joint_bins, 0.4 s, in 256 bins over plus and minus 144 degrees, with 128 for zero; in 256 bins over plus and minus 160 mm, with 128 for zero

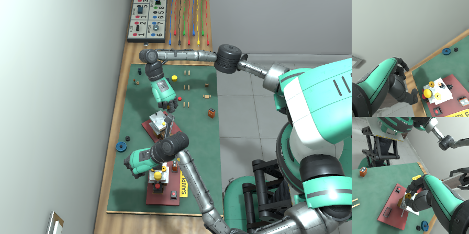R joints 94 37 -64 62 115 -112 -88, 535 -210 167, -1 0 -100, -56 83 1, 12, tips 14 34 124, 24 61 126, 6 60 125, -10 43 56, -22 42 51. L joints 95 28 -62 89 55 -94 51, 606 81 213, 0 0 -100, -100 0 0, 38, tips 15 -10 114, 15 -83 115, 6 -43 74, -10 -41 66, -22 -39 60. Torso joints 216. Base. Camera 488 522 1157, 2 -57 -82, -100 -2 0

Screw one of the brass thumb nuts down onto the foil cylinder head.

129 123 128 122 126 128 126 0 128 128 128 128 128 128 128 128 128 128 128 128 128 128 128 128 128 128 128 128 128 128 101 128 128 128 128 128 128 128 128 128 128 128 128 128 128 128 128 128 128 128
